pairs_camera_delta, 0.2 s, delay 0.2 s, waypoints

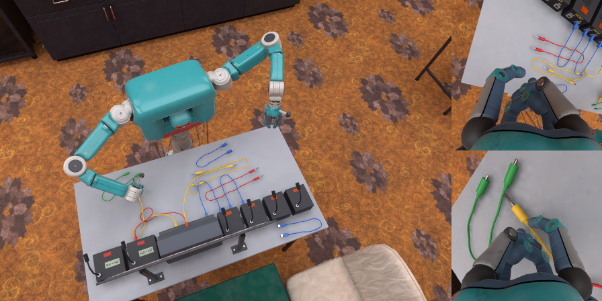R -496 209 1721, -21 -1 98, 34 94 8, 0, tips 0 18 96, 12 0 123, 0 -16 68, -12 0 123. L 240 -126 1614, -1 79 61, 1 61 -79, 0, tips 0 -18 96, 12 0 123, 0 16 68, -12 0 123. Base. Camera 1659, 1 -47 -88

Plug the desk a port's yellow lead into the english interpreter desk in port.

R: position x=-3 y=+7 z=+20 rotation rx=+0.5 ry=-0.4 rz=-0.3 grip=+1 thumb thumb_x=+0 thumb_y=+6 thumb_z=-11 index index_x=+0 index_y=+0 index_z=+0 middle middle_x=+0 middle_y=-1 middle_z=+8 ring ring_x=+0 ring_y=+0 ring_z=+0 | L: position x=+0 y=+0 z=+0 rotation rx=-0.5 ry=-0.1 rz=+0.1 grip=+1 thumb thumb_x=+0 thumb_y=-6 thumb_z=-11 index index_x=+0 index_y=+0 index_z=+0 middle middle_x=+0 middle_y=+0 middle_z=+8 ring ring_x=+0 ring_y=+0 ring_z=+0 | base forward=+0 left=+0 turn_left=+0.0
